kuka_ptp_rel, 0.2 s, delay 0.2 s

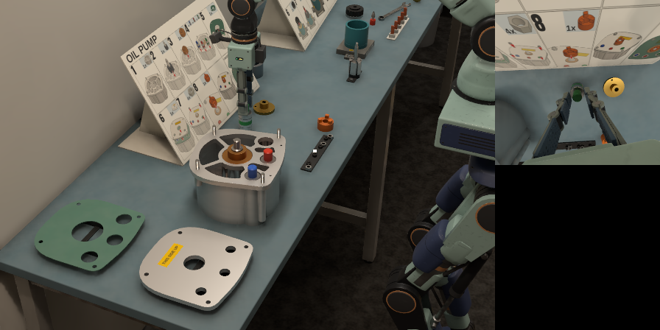R joints -8 47 3 84 -3 49 2, 593 101 75, 0 0 -100, 18 -98 0, 32. Torso joints 387. Base. Camera -124 1621 1101, 34 -73 -59, -91 -42 -1

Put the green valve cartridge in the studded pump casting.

PTP_REL {A1 0.03, A2 -0.30, A3 0.01, A4 0.01, A5 0.02, A6 0.28, A7 -0.03}
GRIP(10.0)
